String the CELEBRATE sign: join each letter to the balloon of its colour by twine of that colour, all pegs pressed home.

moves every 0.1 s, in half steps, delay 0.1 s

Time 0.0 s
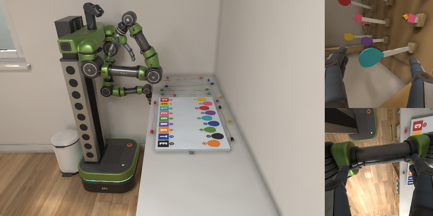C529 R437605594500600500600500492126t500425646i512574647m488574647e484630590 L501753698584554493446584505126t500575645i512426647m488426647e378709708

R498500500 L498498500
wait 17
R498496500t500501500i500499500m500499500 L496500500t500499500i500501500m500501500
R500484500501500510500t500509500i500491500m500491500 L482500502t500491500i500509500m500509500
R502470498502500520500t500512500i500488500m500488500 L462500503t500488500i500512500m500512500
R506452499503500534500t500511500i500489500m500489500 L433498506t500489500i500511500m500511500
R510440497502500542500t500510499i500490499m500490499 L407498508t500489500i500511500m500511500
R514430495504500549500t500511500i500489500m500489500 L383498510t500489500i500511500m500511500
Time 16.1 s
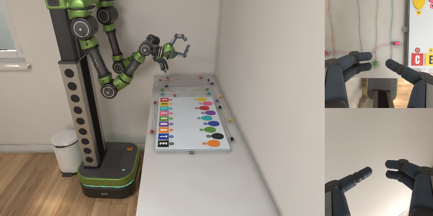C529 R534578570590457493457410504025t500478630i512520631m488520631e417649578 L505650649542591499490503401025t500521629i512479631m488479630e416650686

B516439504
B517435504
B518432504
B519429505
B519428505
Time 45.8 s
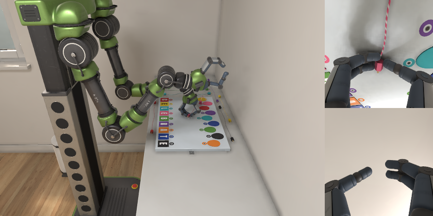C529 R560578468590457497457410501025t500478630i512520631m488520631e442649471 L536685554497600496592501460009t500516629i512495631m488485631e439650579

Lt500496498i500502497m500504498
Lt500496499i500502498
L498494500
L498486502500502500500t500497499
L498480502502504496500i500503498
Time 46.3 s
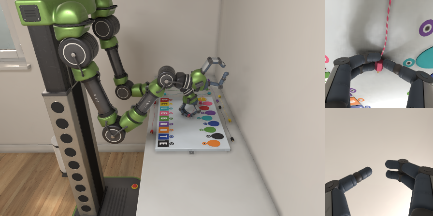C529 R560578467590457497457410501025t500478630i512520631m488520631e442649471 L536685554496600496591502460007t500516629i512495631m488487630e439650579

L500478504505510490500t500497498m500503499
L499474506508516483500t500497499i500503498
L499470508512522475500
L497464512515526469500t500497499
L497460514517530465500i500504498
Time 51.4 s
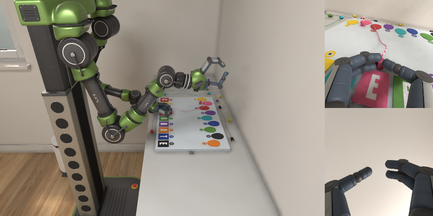C529 R560578468590457497457410501025t500478630i512520631m488520631e442649471 L509681564593533514515498401005t500515629i512497630m488488631e375637595

hold
L498504500
L498500500500500500500t500499499i500498500m500500499
L498496500t500503500i500489501m500495500
L498488500t500506501i500484501m500492500
L501474494501502508500t500507501i500485501m500492500
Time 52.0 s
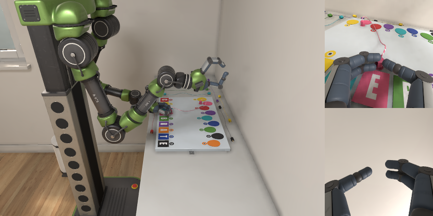C529 R560578468590457497457410501025t500478630i512520631m488520631e443649471 L509680564593534514515498401010t500516629i512491630m488486630e375637595

L503458490505504516500m500495500
L510456481508506525500t500502500i500496500
L519466472511506531500
L521484472510504529500
L516504481
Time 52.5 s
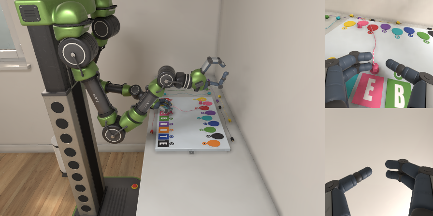C529 R560578468590457497457410501025t500478630i512520631m488520631e443649471 L511674560589545511511504401025t500522629i512480630m488480630e379639595

L507520495
L502530500
L500534504m500500501
L504532504
L503530506500500502500
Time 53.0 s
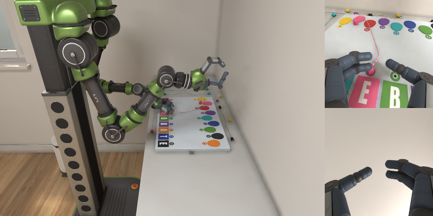C529 R560578468590457497457410501025t500478630i512520631m488520631e443649471 L513676559586549513511507401025t500522629i512480630m488480628e381640595

L499528506m500499504
L494528503m500498506
L490526499m500497507
L491524493
L497518490m500497507
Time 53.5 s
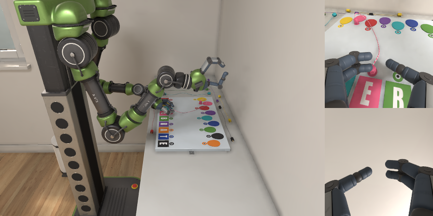C529 R559578467590457497457410501025t500478630i512520631m488520631e442649471 L513677560586550513511508401025t500522629i512480630m488480628e381640595

L501518492m500497506
L504520498m500498506
hold
hold
hold
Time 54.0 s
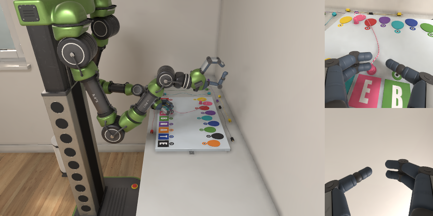C529 R559578468590457497457410501025t500478630i512520631m488520631e442649471 L512677559586550514511508401025t500522629i512480630m488479630e381641595

L502520498
hold
Lm500498506
hold
R499508510504500504500 L500514498
R493520530511502509500 L500502500498500500500
R483538555519504516500 L494494499500500500500
R473554576528506523500 L486488499
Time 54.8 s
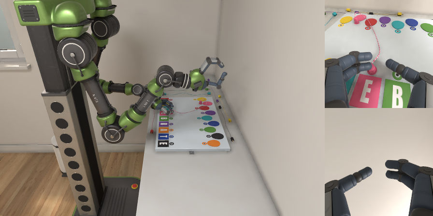C529 R558580471592460495460408498025t500478630i512520631m488520631e441649472 L512676560585550514511508401025t500522629i512480630m488480632e381640595

R464566591534508529500 L474480496
R459570601535510531500 L462468495m500496502
R457572603537510533500 L446462503498500502500m500497500
R457574603537510533500 L426466518497498506500m500501496
R459574603537510533500 L406484536497494514500m500502496
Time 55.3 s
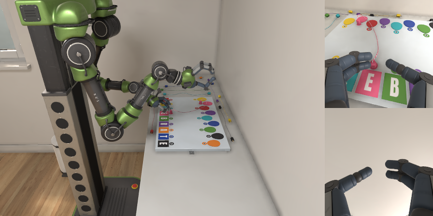C529 R552594489597482482479405477025t500478630i512520631m488520631e437650477 L505671560585551514511508401026t500522629i512480630m488477634e375636600

R459574603537510533500 L391506547496492518500
R459574603537510533500 L385522554498490522500
R457574603535510535500 L381534556500490524500
R457574601535510535500 L383544556502488524500m500500499
R457574601535510535500 L383552552502488524500
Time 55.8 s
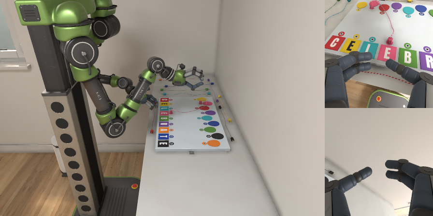C529 R545608507597507475495410457025t500478630i512520631m488520631e437649481 L485674569577561517515509402025t500522629i512480630m488479631e361625603

R457574599535510537500 L389562550504486524500e444430517
R459574599535510537500 L397574551506484527500e465446531
R459572599533512537500 L415590551508480525500e487470533
R459572597533512539500 L437604553508476525500e501498506
R459570597531512541500 L453608550508474521500e505518468
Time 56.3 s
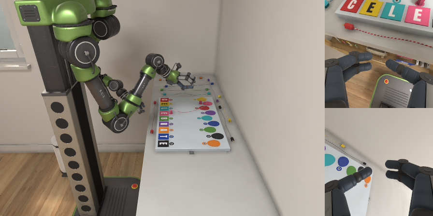C529 R536625529588539472513424436025t500478630i512520631m488520631e441647490 L464690580562573528525516404025t500522629i512480630m488479630e351612608

R462570595531512541500 L464604547508474519500e504528436
R462568593529512541500 L468590539509476517500e501528426
R462566591526512542500 L473572532507480515500e502522432
R462564589526510542500 L480550522505486510500e502516450
R464562589524510544500 L487528513e501508470
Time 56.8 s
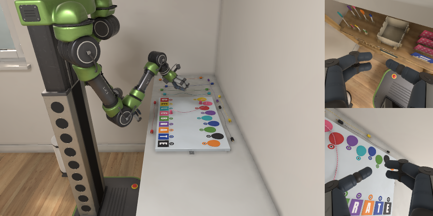C529 R528639547571566475525443422025t500478630i512520631m488520631e445644498 L457708588548578540537523410025t500522629i512480630m488479630e351616596

R464560589524510544500
R464558587522512546500
R464556587520512546500
R465556583520512546500
R465554583520510546500
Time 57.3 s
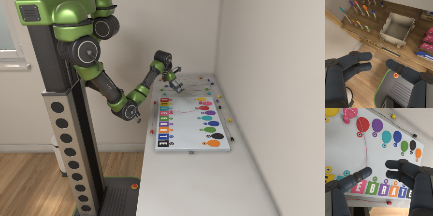C529 R521650563549585481532462413025t500478630i512520631m488520631e449641503 L457709589547578541538525411025t500522629i512480630m488479630e351617594

R465552581520510548500
R465550583518510548500
R467550583518510548500
R469546580518510546500
R470542572516510542500
